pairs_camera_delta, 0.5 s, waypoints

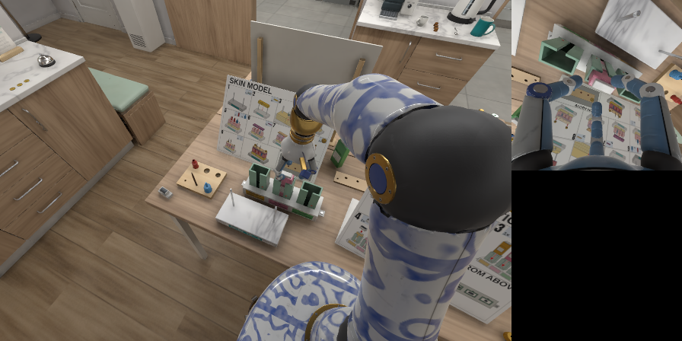R 106 1 677, -4 57 82, -90 -38 22, 50, tips 0 -33 146, 28 16 146, -29 17 146. Base. Camera 732, 0 -58 -81

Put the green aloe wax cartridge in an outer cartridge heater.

position x=+4 y=-3 z=-5 rotation rx=-0.1 ry=+0.2 rz=+1.1 grip=+7 thumb thumb_x=+0 thumb_y=-5 thumb_z=+0 index index_x=+5 index_y=+3 index_z=+0 middle middle_x=-4 middle_y=+2 middle_z=+0 | base forward=+0 left=+0 turn_left=+0.0
